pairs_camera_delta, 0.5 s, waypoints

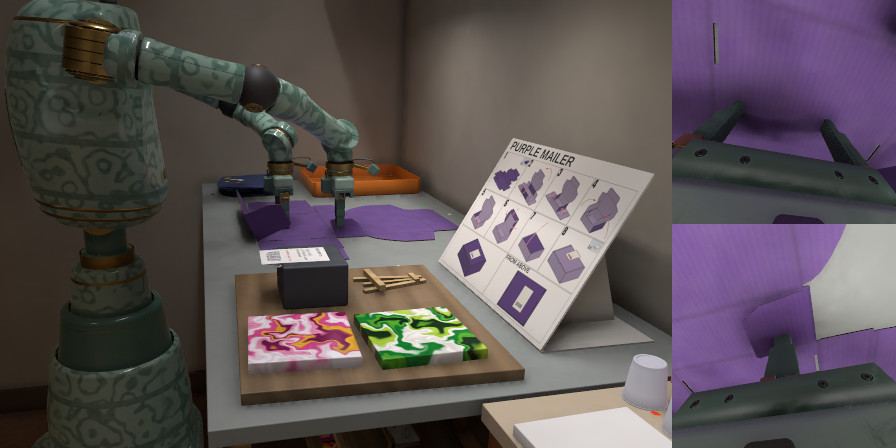R 9 -5 1510, 0 97 26, 21 25 -94, 0. L -142 -14 1595, 0 96 26, 21 26 -94, 109. Base. Camera 1237, 1 -97 -26

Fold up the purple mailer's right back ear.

R: position x=-10 y=-28 z=+2 grip=+1 | L: position x=-9 y=-26 z=+3 rotation rx=+0.5 ry=+0.5 rz=+0.2 grip=-13 | base forward=+0 left=+0 turn_left=+0.0
